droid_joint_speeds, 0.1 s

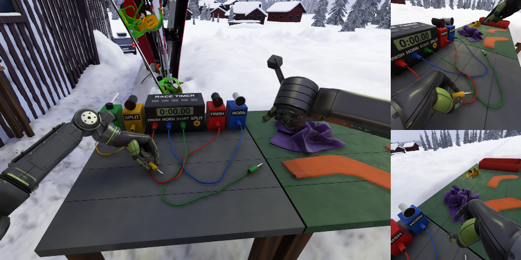R joints 110 54 -99 106 -129 89 -40, 589 -306 939, 63 18 -76, 26 -97 -1, 19, tips 15 23 124, 15 70 125, 7 44 74, -10 40 66, -21 39 60. L joints 72 28 -58 62 107 -77 -4, 556 76 814, -48 -41 -77, -70 71 6, 2, tips 15 -36 123, 16 -60 124, 7 -45 62, -10 -43 56, -22 -42 51. Torso joints 228. Base. Camera 111 -11 1219, 84 -10 -54, -11 -99 0

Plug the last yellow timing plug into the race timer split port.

[0.00, 0.00, 0.00, 0.00, 0.00, 0.00, 0.00, 0.80, 0.000, 0.000, 0.000, 0.000, 0.000, 0.000, 0.000, 0.000, 0.000, 0.000, 0.000, 0.000, 0.000, 0.000, 0.000, -0.02, 0.23, -0.05, 0.47, -0.31, 0.44, 0.89, 1.00, 0.000, 0.000, 0.000, 0.000, 0.000, 0.000, 0.000, 0.000, 0.000, 0.000, 0.000, 0.000, 0.000, 0.000, 0.000, 0.000, 0.000, 0.000, 0.00]
